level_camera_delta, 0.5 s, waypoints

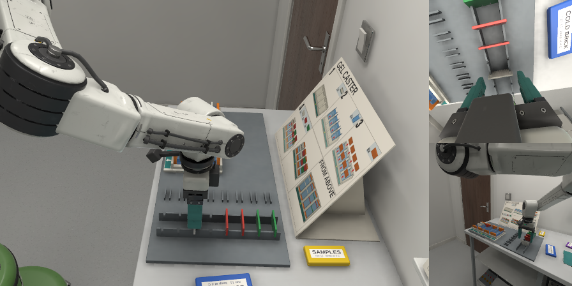R -12 637 670, 0 100 0, 0 0 -100, 72. Base. Camera 707, 3 57 82, 100 -5 0

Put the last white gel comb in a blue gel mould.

R500530500500500500500 B500500500
